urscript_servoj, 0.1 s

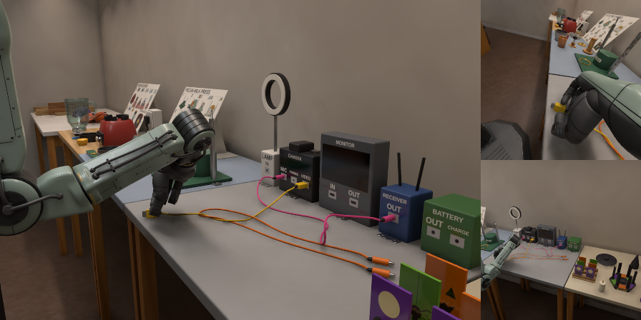R joints -37 -5 117 45 -110 -49, 215 285 17, -32 -11 -94, -32 95 0, 10, tips 22 35 129, 24 76 129, 8 52 90, -14 48 80. Torso joints 629. Base. Camera 581 -569 346, -17 96 -22, 98 18 -2
servoj([-0.6431, -0.0891, 2.0401, 0.7770, -1.9241, -0.8499])
rq_move(233)
set_thumb([0.022, 0.035, 0.129])
set_index([0.024, 0.076, 0.129])
set_middle([0.008, 0.052, 0.090])
set_ring([-0.014, 0.048, 0.080])
set_torso([0.629])
set_base([0.000, 0.000, 0.0000])

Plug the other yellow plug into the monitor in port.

servoj([-0.6578, -0.0878, 2.0244, 0.7704, -1.9054, -0.8482])
rq_move(229)
set_index([0.023, 0.080, 0.131])
set_ring([-0.013, 0.048, 0.081])
set_base([0.000, 0.000, 0.0003])
